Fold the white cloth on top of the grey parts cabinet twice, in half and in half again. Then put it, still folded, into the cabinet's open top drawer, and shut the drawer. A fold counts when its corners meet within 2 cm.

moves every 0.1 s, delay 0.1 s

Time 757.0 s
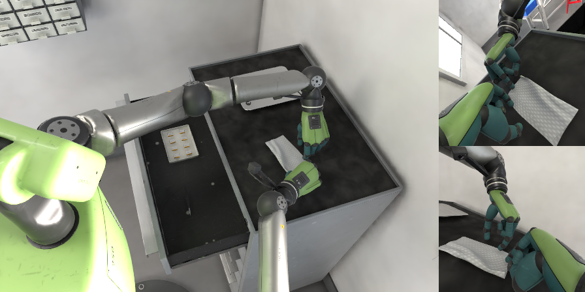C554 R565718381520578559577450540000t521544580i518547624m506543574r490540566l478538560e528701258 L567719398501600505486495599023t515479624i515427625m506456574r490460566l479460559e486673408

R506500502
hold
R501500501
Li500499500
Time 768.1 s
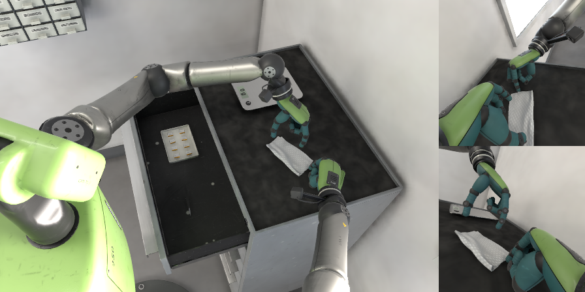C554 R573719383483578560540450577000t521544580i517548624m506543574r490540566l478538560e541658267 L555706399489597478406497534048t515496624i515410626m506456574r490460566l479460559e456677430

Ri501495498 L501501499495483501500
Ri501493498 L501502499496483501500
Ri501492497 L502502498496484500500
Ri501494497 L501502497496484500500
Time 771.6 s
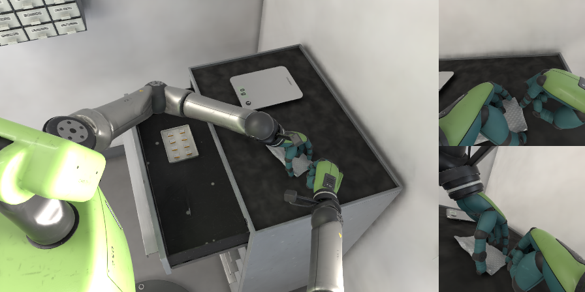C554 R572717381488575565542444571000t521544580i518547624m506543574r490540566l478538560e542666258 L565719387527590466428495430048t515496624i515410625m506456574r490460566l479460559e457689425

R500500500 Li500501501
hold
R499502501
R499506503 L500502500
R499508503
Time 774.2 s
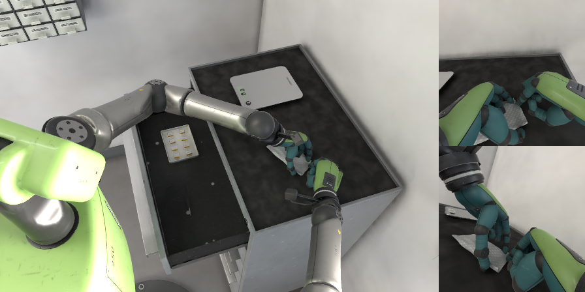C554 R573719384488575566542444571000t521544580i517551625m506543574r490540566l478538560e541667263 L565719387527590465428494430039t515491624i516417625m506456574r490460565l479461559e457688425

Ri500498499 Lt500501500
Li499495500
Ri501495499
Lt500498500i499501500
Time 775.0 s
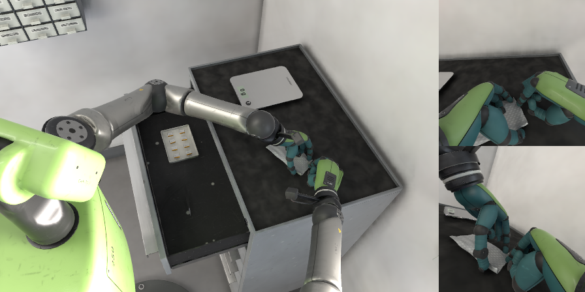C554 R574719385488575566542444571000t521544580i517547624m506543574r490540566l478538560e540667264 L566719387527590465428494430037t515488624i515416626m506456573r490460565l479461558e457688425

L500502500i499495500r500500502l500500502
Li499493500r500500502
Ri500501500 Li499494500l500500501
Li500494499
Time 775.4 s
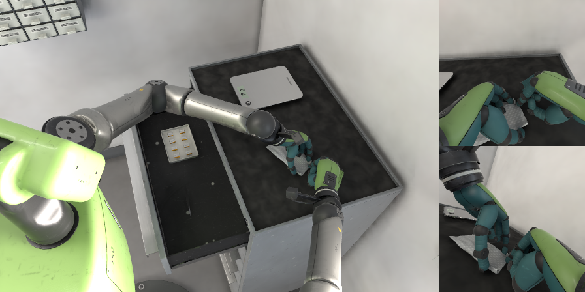C554 R574719385488575566542444571000t521544580i517546624m506543574r490540566l478538560e540667264 L566718387527590465428494431038t515490624i515418626m506456574r490460566l479461559e457688425

hold
hold
Ri499501500
L500501501
L499496500502500499500i499499500
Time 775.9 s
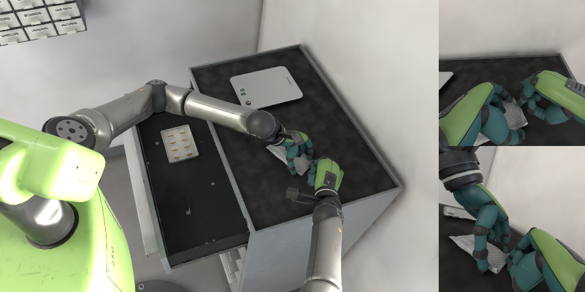C554 R574719385488575566542444571000t521544580i518546624m506543574r490540566l478538560e540667264 L566719387526590465428494431040t515490624i515414625m506456574r490460566l479461560e457688425

L499491499504500497500i499500501
L500488500505500495500i500502501
L502489502505500494500i500503500
L502493503503500496500
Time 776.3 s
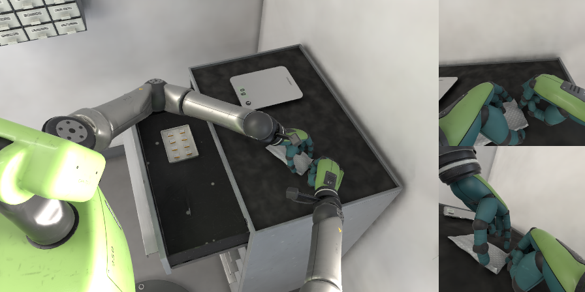C554 R574719385488575566542444571000t521544580i518546624m506543574r490540566l478538560e540667264 L566715388531590471428502430040t515490624i515414626m506456574r490460566l479461560e457687425

Ri499502500 Li500501500
hold
L500500500
Ri499503501 L500500499500499500500
L501501497501495499500
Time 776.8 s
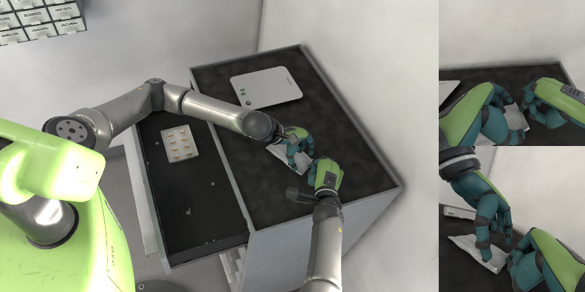C554 R574719385488575566542444571000t521544580i518546624m506543574r490540566l478538560e540667264 L566713388533590472428505430039t515490624i515416625m506456574r490460566l479461560e457687426

Ri499504501 L503502495502491499500
Ri499504501 L503504496502489499500
Ri499504501 L503505499501489498500
R500502501i499505501 L503505501501493499500
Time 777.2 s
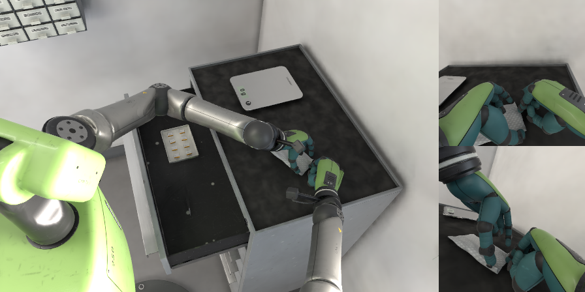C554 R574719385488575566542444571000t521544580i517547624m506543574r490540566l478538560e540667264 L567714387538590479438508422039t515490624i515416625m506456574r490460566l479461560e460689423

L504504503
Ri499505501 L505504504
Ri499506501 L504503504
hold
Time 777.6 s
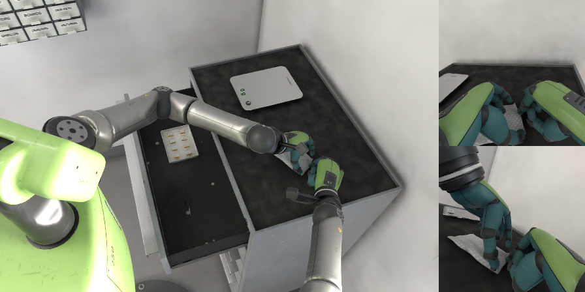C554 R574719385488575566542444571000t521544580i517548624m506543574r490540566l478538560e540667264 L569716388540590481442509419039t515490624i515416625m506456574r490460566l479461560e461691421

L501500501
Ri499506501
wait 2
L500501500
Ri499505501
R501501502 L500502501
R503501503i499505501
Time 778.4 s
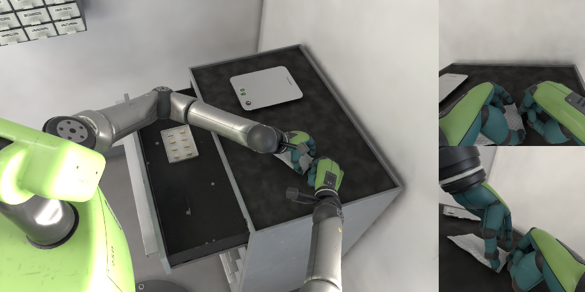C554 R574720385488575566542444571000t521544580i517550625m506543574r490540566l478538560e540667264 L569716389540590481442509419039t515490624i515416625m506456574r490460566l479461560e461691421

R504501504i499505501 L501501501
R503501504 L501501501
R502501503
hold
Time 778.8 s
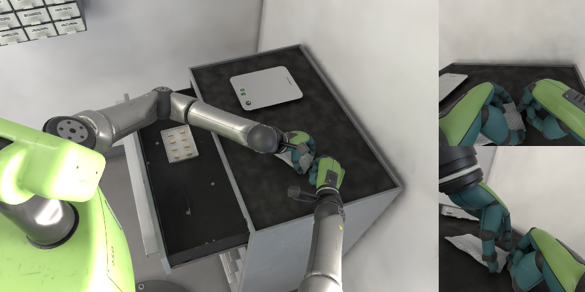C554 R575720386488575566542444571000t521544580i517550625m506543574r490540566l478538560e540666267 L569717389540590481442509419039t515490624i515416625m506456574r490460566l479461560e461691421

hold
L499496499
L499492498
L500490500
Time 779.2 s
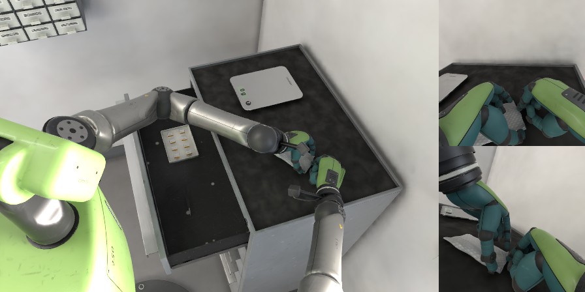C554 R575720387488575565542444571000t521544580i517550625m506543574r490540566l478538560e540666267 L569716389539590481442509419039t515490624i515416625m506456574r490460566l479461560e461691421

L502490501
L502493501
hold
L500500501
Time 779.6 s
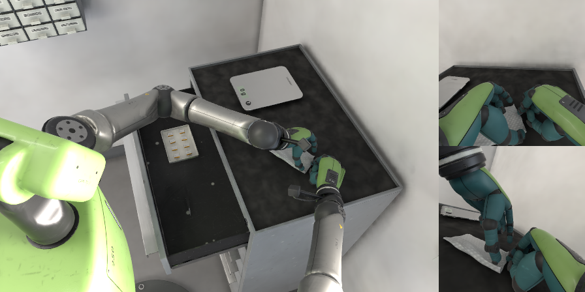C554 R575720387488575565542444571000t521544580i517550625m506543574r490540566l478538560e540666267 L569712389540590481442509419039t515490624i515416625m506456574r490460566l479461560e462689421

hold
hold
hold
L501501502497496506500t500496500i500505500e509494498
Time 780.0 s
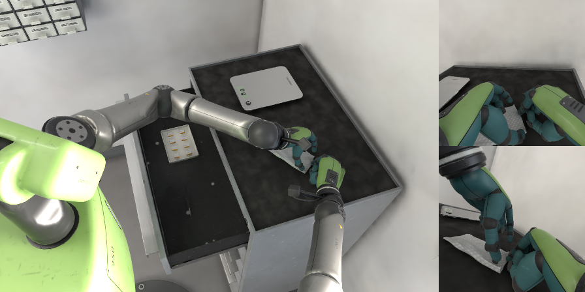C554 R575720387488575565542444571000t521544580i517550625m506543574r490540566l478538560e540666267 L569712389540590481442509419039t515490624i515416625m506456574r490460566l479461560e462689421

L502502504495492513500
L504503503494492515500t500496500i500505500
L504505501493492514500t500496500i500505500
L503506501492495511500
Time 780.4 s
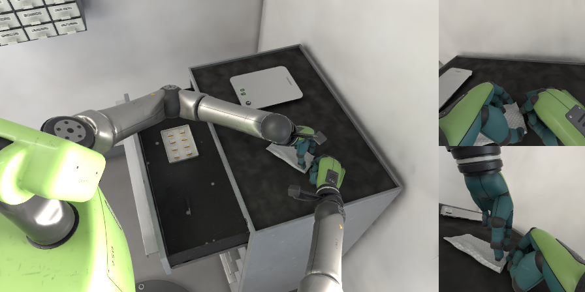C554 R575720387488575565542444571000t521544580i517550625m506543574r490540566l478538560e540666267 L570714390525594477450493414032t515486624i515421625m506456574r490460566l479461560e468687419

L502506501492499507500t500496500
L501506502494500503500i500504500
L501505501t500499500i500501500
L500504500i500499500
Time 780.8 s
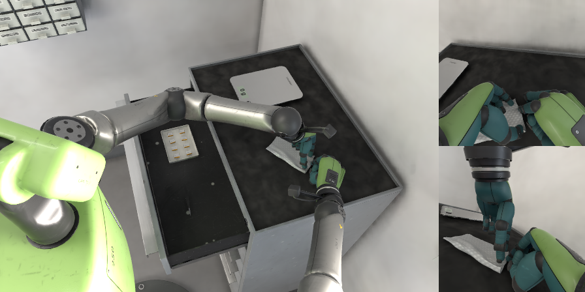C554 R575720387488575565542444571000t521544580i517550625m506543574r490540566l478538560e540666267 L570717391518593468454480414026t515482624i515426626m506456574r490460566l479461560e472687416

L500503500500500501500
Li500499500
Ri499504500 L500500500500500500500
L500500500
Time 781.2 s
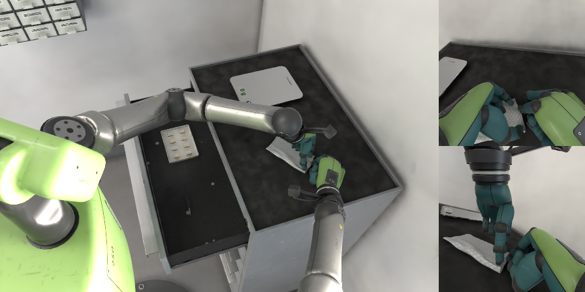C554 R575720387488575566542444571000t521544580i517550625m506543574r490540566l478538560e540666267 L570718390517593468454479414027t515483624i515425625m506456574r490460566l479461560e472687416

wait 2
L500501500
hold
R500501499
R500501498
R501501498i499502500
hold
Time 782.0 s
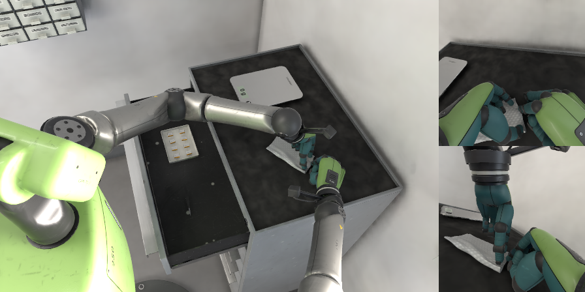C554 R575720386488575566542444571000t521544580i517551625m506543574r490540566l478538560e540666266 L570718391517593468454479414027t515483624i515425625m506456574r490460566l479461560e471687416

R502501500
R503501502
R504501504
R504502505i499503500
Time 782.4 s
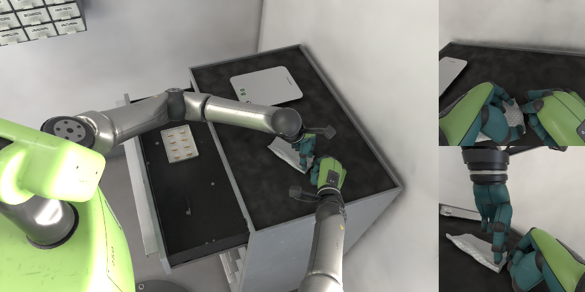C554 R576720386488575566542444571000t521544580i517549625m506543574r490540566l478538560e540666267 L570718390517593469454479414027t515483624i515424625m506456574r490460566l479461560e471687416

R504502505 L501501500
R504502505i499505501
Ri499505501
Ri499506501
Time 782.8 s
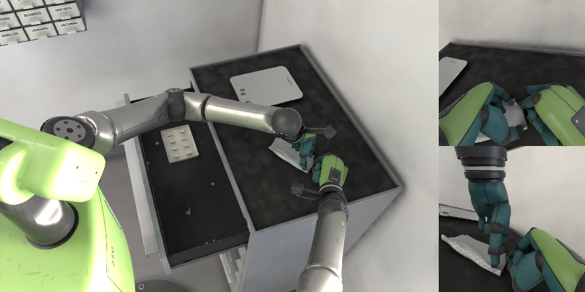C554 R578720388488575566542444571000t521544580i517548625m506543574r490540566l478538560e539665271 L570718391517593469454479414027t515483624i515425625m506456574r490460566l479461560e472687416

hold
L500501500
Ri499505501
Ri499505501 L500501500500499499500
L501500499503496495500
Ri499505501 L502498497506492491500i500499500
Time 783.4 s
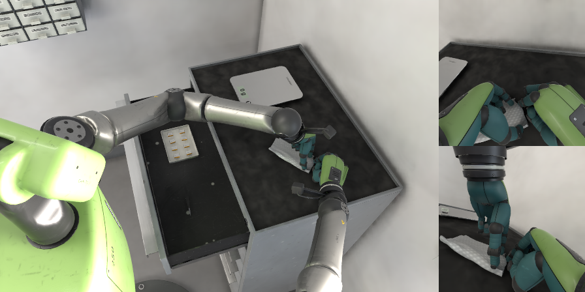C554 R578720389488575566542444571000t521544580i517550625m506543574r490540566l478538560e539665271 L570718390518593469455480413027t515483624i515425625m506456574r490460566l479461560e471687416

Ri499505501 L501497495507489489500
L500499495507488488500
L500500497507491491500
R500501501 L500501500506495495500i500501500e501501499
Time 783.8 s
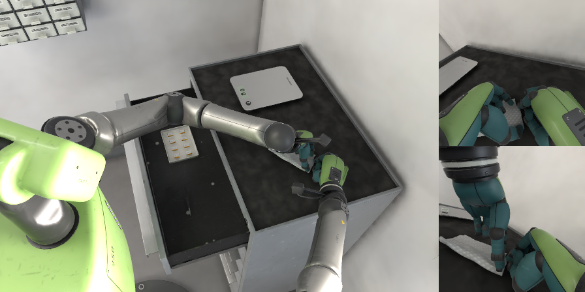C554 R578720389488575566542444571000t521544580i517550625m506543574r490540566l478538560e539665271 L571717390536591482466495406027t515483624i515424625m506456574r490460566l479461560e471691415

R501501502 L500502502505497497500e500499500
R502501503 L500502502504499498500
R502501503i499506501 L501502501503500499500
R502502504 L501503501503500499500
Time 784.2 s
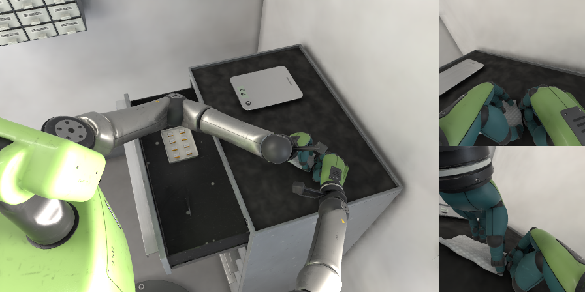C554 R578720389488575566542444571000t521544580i517550625m506543574r490540566l478538560e539665272 L571717390542590491471505404027t515483624i515424625m506456574r490460566l479461560e471691414

R501502504i499504500 L501504502
R501501503i499504501 L501504502
hold
Ri499503500 L501502501t500499500
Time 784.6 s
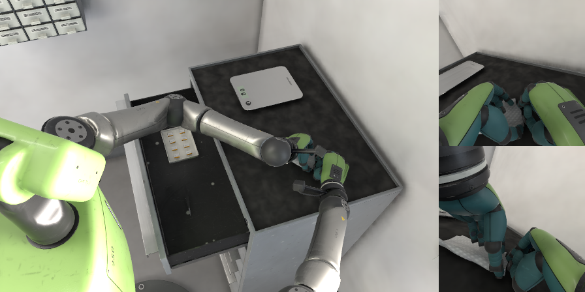C554 R579720390488575566542444571000t521544580i517552626m506543574r490540566l478538560e538665274 L572718391543590494471507405027t515483624i515425625m506456574r490460566l479461560e471691414

hold
hold
R500497501i499501500 L500498500
R500494500 L500494500t500498500
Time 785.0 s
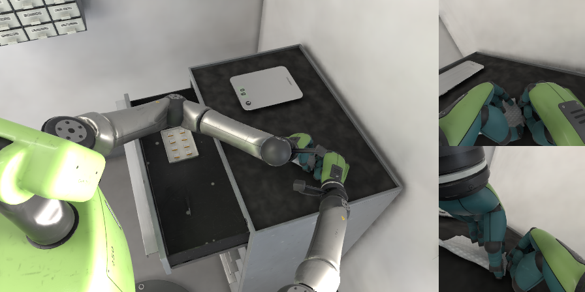C554 R579720391488575565542444571000t521544580i516552626m506543574r490540566l478538560e538665274 L572718391543590494471507405027t515483624i515425625m506456574r490460566l479461560e471691414

R503493501500496500500i500501500 L501489502t500499500
R506492501500493500500i500499500 L501488504
R504494501500495500500i500499500
hold
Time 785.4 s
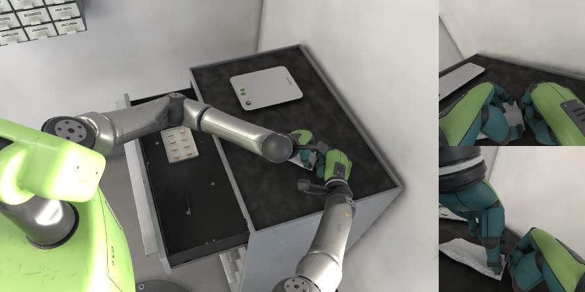C554 R580717391485575565538444574000t521544580i517548625m506543574r490540566l478538560e537662278 L572714392543590494471507405026t515482624i515425625m506456574r490460566l479461560e471690414

L500499499
hold
hold
hold
L504500507494497504500t500497500i500503500
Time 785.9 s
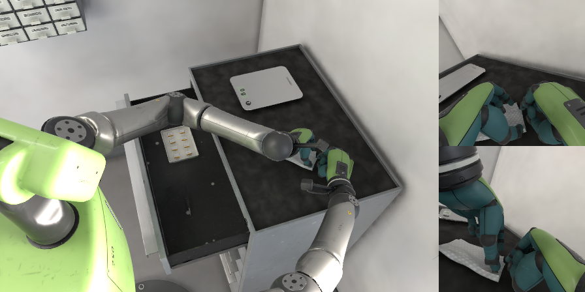C554 R580716391484575565537444574000t521544580i517548625m506543574r490540566l478538560e537662278 L572714392543590494471507405026t515482624i515425625m506456574r490460566l479461560e471690415

L507501513488495507500t500493499i500508499m500500498r500500498l500500498
L505501510486496507500t500499500i500501500m500500501r500500501l501500500
L501502504487499504500t500502500i500498500m500500501r500500501
L500501501492500502500r500500501l500500501
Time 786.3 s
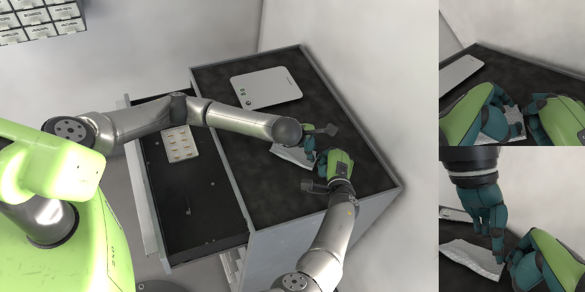C554 R580717391484575565537444574000t521544580i517548625m506543574r490540566l478538560e537662278 L573714395536591481476489403021t515478624i515428625m506456574r490460566l479461559e473689414

hold
hold
L500500500
Lt500503500i500497500
R499501502 L501501499498499500500t500504500i500496500e501497501
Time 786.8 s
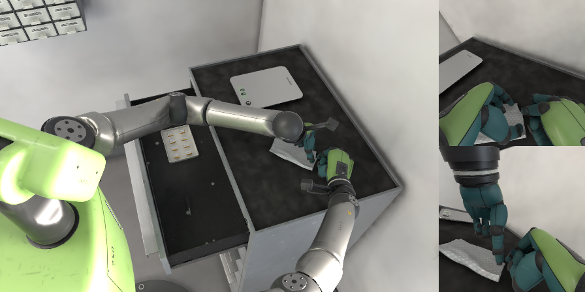C554 R580716391484575565537444574000t521544580i517548625m506543574r490540566l478538560e537662278 L573715395535591476476484404025t515481624i515426625m506456574r490460566l478461560e473689414

R498503504 L501502498496498501500
R498505503 L500504500496499501500
R499506501e499509500 L500506500497500501500
R500506500 L500506501
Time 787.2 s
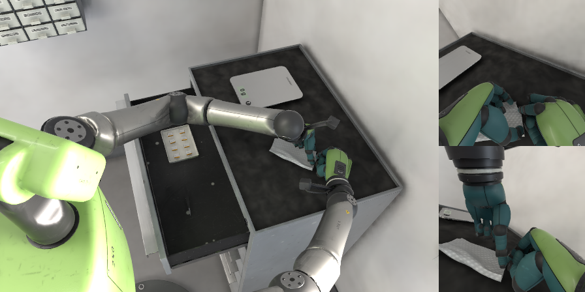C554 R580718392484575564537444574000t521544580i517548625m506543574r490540566l478538560e536663279 L574716395535590473478479405030t515484624i515422625m506456574r490460566l478461560e473689414

R501505500 L500505500
L500503500501500500500
R500501502 L500501499503500499500
R501501503 L500502498504500499500
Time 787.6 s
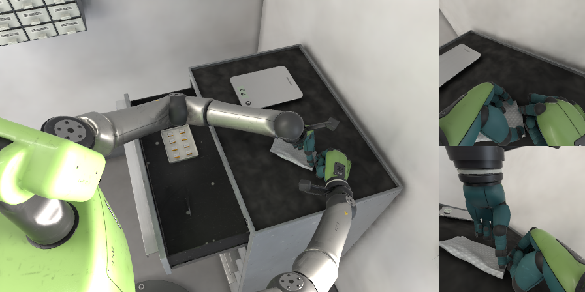C554 R580719392484575565537444574000t521544580i517548625m506543574r490540566l478538560e536665280 L574718395534590473478480405030t515484624i515422625m506456574r490460566l478461560e473689414

Re498506502 L500502499505500499500
R500501502 L500502499505500499500
R501501502 L500502499505500499500i499499500
R501501503 L500502499504500499500
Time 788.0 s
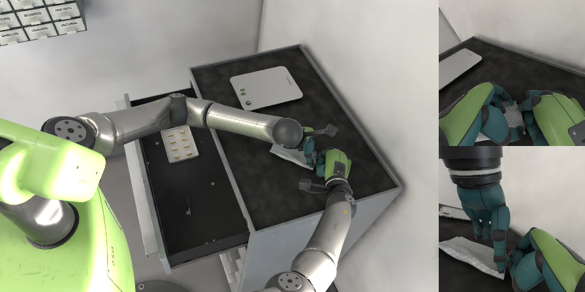C554 R580719393484575565537444574000t521544580i517548625m506543574r490540566l478538560e535667280 L574718394536591480478488403030t515484624i515422625m506456575r490460566l478461560e473690413

R501501502e499505501 L500502499504500499500
hold
hold
hold
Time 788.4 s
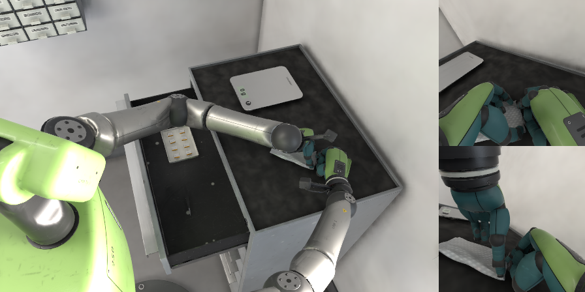C554 R580719394484575565537444574000t521544580i517548624m506543574r490540566l478538560e535668281 L574718394537591484477492403030t515484624i515422625m506456575r490460566l478461560e473690413

hold
L500498500
L500494501500501500500i500498501
L498489502503505499500i500499500
L496488503506510498500i500501500
